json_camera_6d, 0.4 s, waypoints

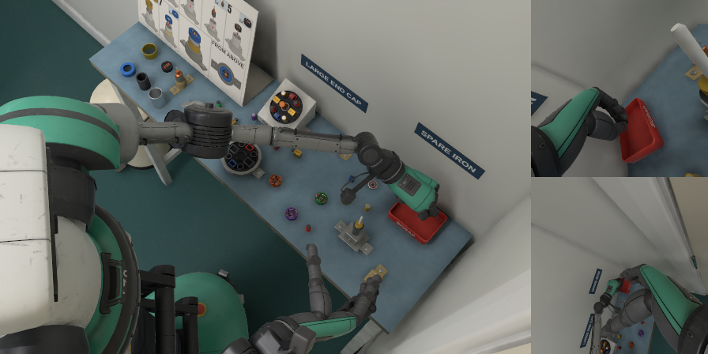R 120 139 799, 25 -77 58, 85 46 25, 96, tips 15 -12 123, 21 106 124, 4 106 125, -13 107 122, -28 104 102. L 350 76 1173, 41 36 84, -67 -50 55, 0, tips 15 -38 124, 24 -52 125, 6 -53 125, -10 -42 58, -21 -41 53. Base. Camera 1166, -3 -41 -91
{"right": {"position": [0.120, 0.139, 0.799], "rotation": [0.458, -0.438, -0.774, 0.854, 0.458, 0.246], "gripper": 0.096, "thumb": [0.015, -0.012, 0.123], "index": [0.021, 0.106, 0.124], "middle": [0.004, 0.106, 0.125], "ring": [-0.013, 0.107, 0.122], "little": [-0.028, 0.104, 0.102]}, "left": {"position": [0.350, 0.076, 1.173], "rotation": [-0.618, 0.785, -0.035, -0.670, -0.503, 0.546], "gripper": 0.000, "thumb": [0.015, -0.038, 0.124], "index": [0.024, -0.052, 0.125], "middle": [0.006, -0.053, 0.125], "ring": [-0.010, -0.042, 0.058], "little": [-0.021, -0.041, 0.053]}, "base": [0.000, 0.000, 0.000]}

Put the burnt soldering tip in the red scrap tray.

{"right": {"position": [0.120, 0.139, 0.799], "rotation": [0.457, -0.438, -0.774, 0.854, 0.458, 0.246], "gripper": 0.096, "thumb": [0.015, -0.012, 0.123], "index": [0.021, 0.106, 0.124], "middle": [0.004, 0.106, 0.125], "ring": [-0.013, 0.107, 0.122], "little": [-0.028, 0.104, 0.102]}, "left": {"position": [0.350, 0.080, 1.181], "rotation": [-0.616, 0.787, -0.035, -0.671, -0.501, 0.546], "gripper": 0.000, "thumb": [0.015, -0.044, 0.122], "index": [0.023, -0.050, 0.124], "middle": [0.006, -0.050, 0.124], "ring": [-0.010, -0.042, 0.058], "little": [-0.022, -0.041, 0.054]}, "base": [0.000, 0.000, 0.000]}
